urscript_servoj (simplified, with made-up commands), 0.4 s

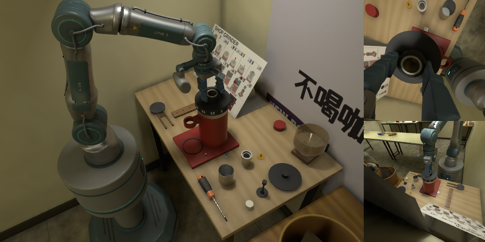R joints 10 7 107 1 66 -111, 476 -79 273, 1 1 -100, -98 -18 -1, 57. Torso joints 62. Base. Camera 206 -814 980, 15 67 -73, 94 -32 -10
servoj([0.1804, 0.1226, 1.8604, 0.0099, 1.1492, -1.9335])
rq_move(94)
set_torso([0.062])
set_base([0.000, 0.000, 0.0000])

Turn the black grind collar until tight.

servoj([0.1208, 0.1327, 1.8517, 0.0025, 1.1444, -0.9220])
rq_move(121)
set_base([0.000, 0.000, 0.0001])
